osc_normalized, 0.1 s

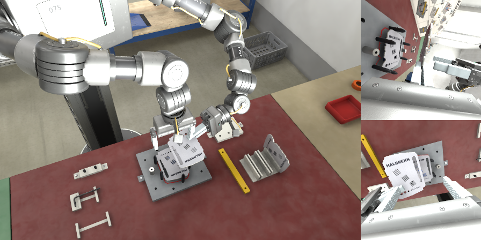R 538 50 193, -1 0 -100, -29 -96 0, 110. L 545 120 153, -8 -97 -23, -6 -22 97, 4. Camera 914 -244 911, -47 40 -79, 63 78 2

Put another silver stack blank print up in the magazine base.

[0.000, 0.000, 0.000, 0.000, 0.000, 0.000, -1.00, -0.044, -0.053, 0.005, -0.087, 0.031, -0.011, 1.00]
